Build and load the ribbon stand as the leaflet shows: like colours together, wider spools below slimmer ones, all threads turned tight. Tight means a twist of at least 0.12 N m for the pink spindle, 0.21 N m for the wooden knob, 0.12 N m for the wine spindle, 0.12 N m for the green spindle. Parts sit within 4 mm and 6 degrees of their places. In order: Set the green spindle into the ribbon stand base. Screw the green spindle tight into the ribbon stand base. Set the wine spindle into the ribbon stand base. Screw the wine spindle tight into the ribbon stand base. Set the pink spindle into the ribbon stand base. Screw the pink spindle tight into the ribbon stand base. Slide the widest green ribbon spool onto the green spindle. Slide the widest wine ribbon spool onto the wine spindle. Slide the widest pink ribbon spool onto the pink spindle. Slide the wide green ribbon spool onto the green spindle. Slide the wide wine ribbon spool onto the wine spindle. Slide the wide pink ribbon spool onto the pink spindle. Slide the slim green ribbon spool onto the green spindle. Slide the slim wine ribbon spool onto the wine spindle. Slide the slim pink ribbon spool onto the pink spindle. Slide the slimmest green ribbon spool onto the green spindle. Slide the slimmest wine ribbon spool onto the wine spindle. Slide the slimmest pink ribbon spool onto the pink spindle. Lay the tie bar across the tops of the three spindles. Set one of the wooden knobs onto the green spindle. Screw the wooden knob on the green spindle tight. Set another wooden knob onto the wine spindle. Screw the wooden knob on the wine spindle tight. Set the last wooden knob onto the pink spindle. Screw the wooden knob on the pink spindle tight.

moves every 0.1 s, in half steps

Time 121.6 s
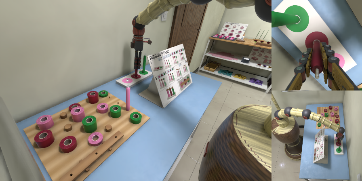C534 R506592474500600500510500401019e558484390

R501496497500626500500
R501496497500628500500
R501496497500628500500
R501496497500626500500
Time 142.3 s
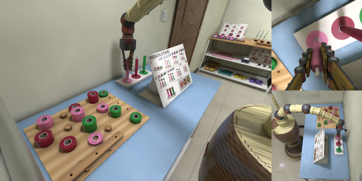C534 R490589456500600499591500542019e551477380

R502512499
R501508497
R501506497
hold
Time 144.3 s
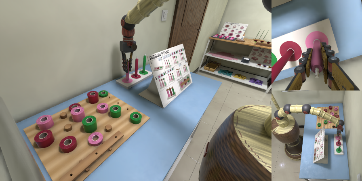C534 R490591456500600500410500456019e550478381

R500500496500628500500
R498500496500628500500
R498500496500628500500
R498500496500628500500
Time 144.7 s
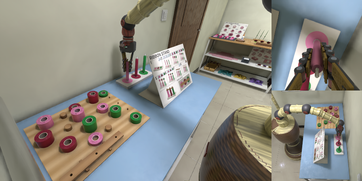C534 R490591456500600500410500543019e550478381

R498500496500628500500
R498500496500628500500
R498500496500628500500
R499500498500628500500
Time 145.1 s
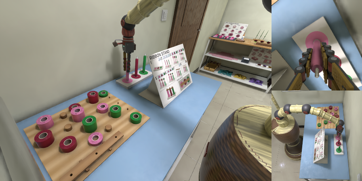C534 R490591456500600500477500597019e550478381

R499500498500628500511
R499500498500626500500
R499500498500618500500
R499500498500578500500
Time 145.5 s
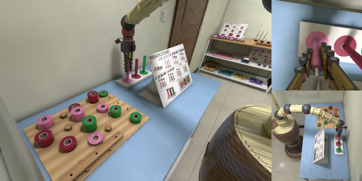C534 R490591456500600500557500582021e550478381

R499500498500534500500
hold
hold
hold
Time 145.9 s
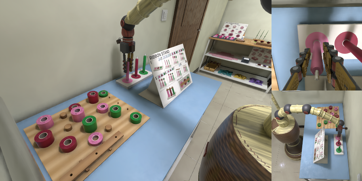C534 R490592456500600500562500578030e550478381

hold
hold
hold
R501496497500450500500
R501496497500400500500
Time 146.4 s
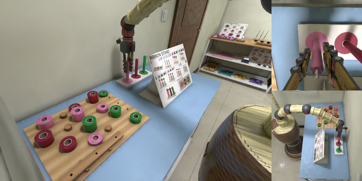C534 R490592456500600500553500585030e550478381

R501496497500376500500
R502496495500374500500
R502496495500374500500
R503496496500374500500
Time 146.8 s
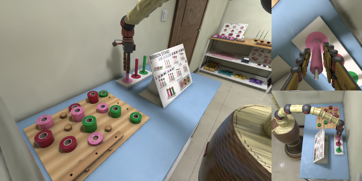C534 R490592456500600500468500595030e550478381

R501496497500374500500
R501496497500372500500
R501496497500372500500
R503496496500374500500
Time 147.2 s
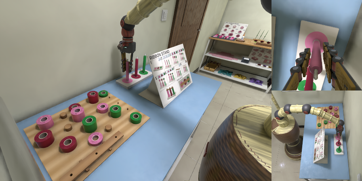C534 R490592456500600500406500534030e550478381

R503496496498374501500
R501496497498374501500
R500496500500374500500
R501498497500374500500
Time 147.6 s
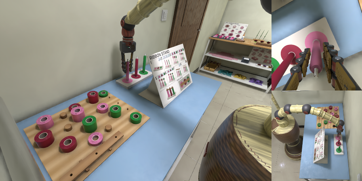C534 R490592456500600500414500448030e550478381

R503498496500374500500
R503496496501374502500
R501496497501374502500
R501494497500374500500
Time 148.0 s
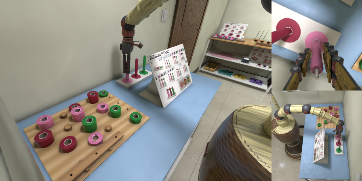C534 R490592456500600500487500401030e550478381

R501494497500374500500
R501496497500374500500
R503498496500374500500
R501496497500372500500
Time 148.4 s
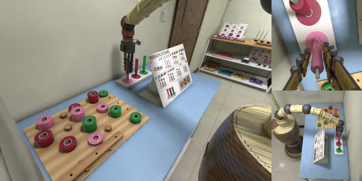C534 R490592456500600500569500427030e550478381

R501496497500372500500
R500496496501374502482
R500496496501374502500
R503496496500382500500
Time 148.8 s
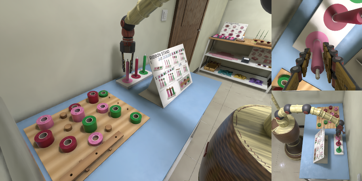C534 R490592456500600500600500509030e550478381

R501496497500424500500
R501496497500470500500
hold
R501496497500500500500
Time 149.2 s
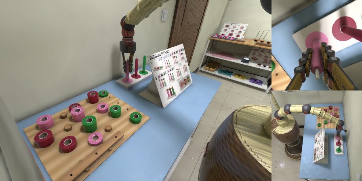C534 R490592456500600500591500542019e550478381

hold
hold
R501496497500550500490
R501496497500600500500
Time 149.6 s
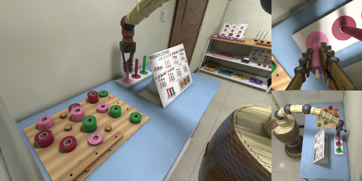C534 R490592456500600500595500531019e550478381

R501496497500624500500
R501496497500626500500
R501496497500626500500
R500496496502626499500
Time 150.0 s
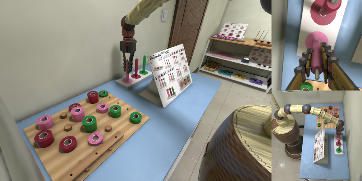C534 R490592456500600500584500446019e550478381

R500496496502626499500
R500496496500626500500
R500496496500626500500
R500496496500628500500
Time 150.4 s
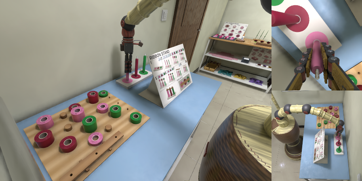C534 R490592456500600500511500401019e550478381

R500496496500628500500
R500496496500626500500
R498496496500626500500
R498496496500626500500
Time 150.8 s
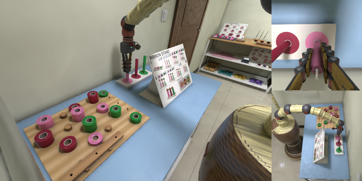C534 R490592456500600500429500429019e550478381

R499496498500626500500
R499496498500626500500
R499496498502628499500
R499496498502628499500
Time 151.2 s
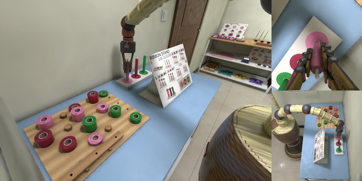C534 R490592456500600500401500511019e550478381

R499496498502626499500
R499496498500626500500
R499496498500626500500
R499496498502626499500
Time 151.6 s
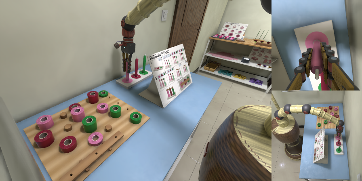C534 R490592456500600500446500584019e550478381

R499496498500626500500
R499496498500628500511
R501496497500628500500
R501496497500618500500
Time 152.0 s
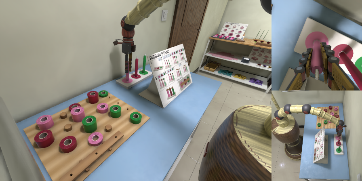C534 R490592456500600500532500595019e550478381

R501496497500576500500
R501496497500532500500
hold
hold
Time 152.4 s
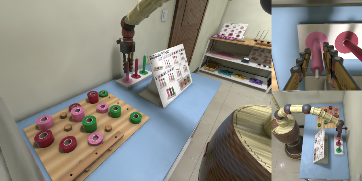C534 R490592456500600500563500578030e550478381

hold
hold
R501496497500450500500
R501496497500400500500
R501496497500374500500
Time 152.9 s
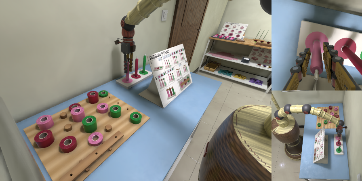C534 R490592456500600500534500594030e550478381

R501496497500374500500
R501496497500374500500
R503496496500374500500
R503496496500374500500
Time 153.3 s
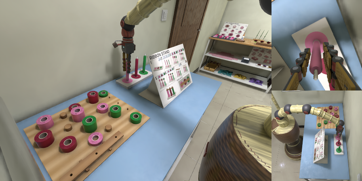C534 R490592456500600500448500585030e550478381

R501496497500374500500
R501496497500374500500
R501496497498374501500
R501496497498372501500
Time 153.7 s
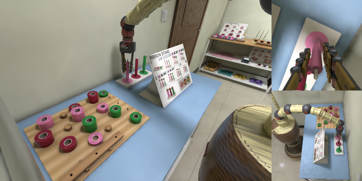C534 R490592456500600500401500513030e550478381

R501496497500372500500
R501496497501374502500
R502494495501374502500
R503494496500374500500
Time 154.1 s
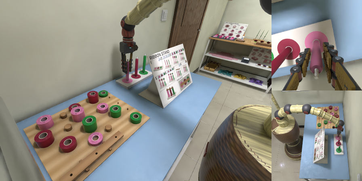C534 R490592456500600500428500430030e550478381

R501496497500374500500
R499498498500374500500
R501498497500374500500
R501496497500374500500
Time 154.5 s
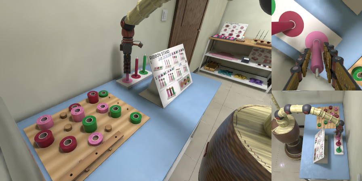C534 R490592456500600500509500400030e550478381

R503494496500374500500
R503494496501374502500
R501496497501374502500
R501496497500374500500
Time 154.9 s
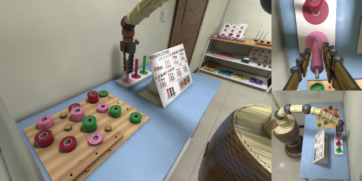C534 R490592456500600500583500445030e550478381

R501496497500372500482
R501496497500372500500
R501496497500382500500
R501496497500424500500
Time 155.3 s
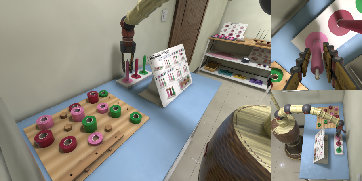C534 R490592456500600500596500529030e550478381

hold
hold
R503496496500500500500
Re497522499
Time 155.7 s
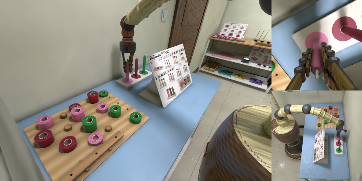C534 R490592456500600500591500542019e550478381

hold
hold
R500496496500500500490
hold
R500496496500508500500
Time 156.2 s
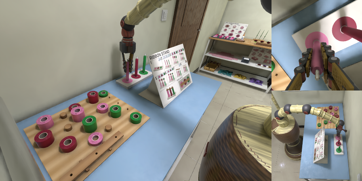C534 R490592456500600500591500541019e550479381

R503496496500550500500
R503496496500596500500
R503496496500620500500
R500496496500626500500
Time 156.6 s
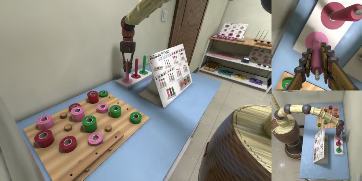C534 R490592456500600500597500477019e550479381

R500496496500626500500
R500496496500626500500
R500496496502626499500
R500496496500626500500
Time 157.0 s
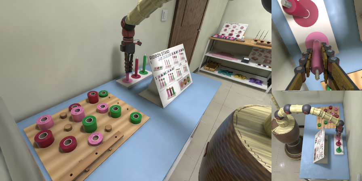C534 R490592456500600500543500410019e550478381

R498496496500626500500
R498496496500628500500
R498496496500628500500
R498496496500626500500
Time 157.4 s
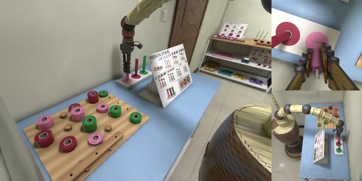C534 R490592456500600500456500410019e550479381

R498496496500626500500
R498496496500626500500
R499496498502626499500
R499496498502626499500
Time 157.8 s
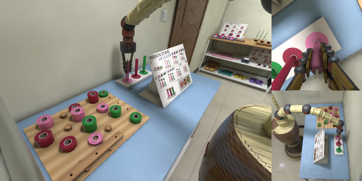C534 R490592456500600499403500477019e550479381

R499496498502628499500
R499496498502628499500
R499496498502626499500
R499496498502626499500
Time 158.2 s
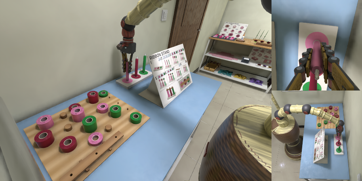C534 R490593456500600500422500562019e550478381

R499496498502626499500
R499496498502626499500
R502496499500626500500
R502496499500626500511
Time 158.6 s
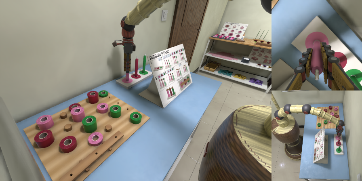C534 R490593456500600500499500600019e550478381

R501496497500626500500
R501496497500618500500
R501496497500578500500
hold
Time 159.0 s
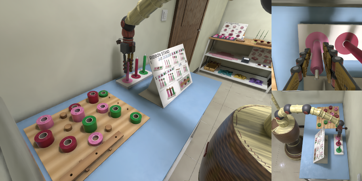C534 R490593456500600500562500579030e550478381

R501496497500506500500
hold
hold
R503496496
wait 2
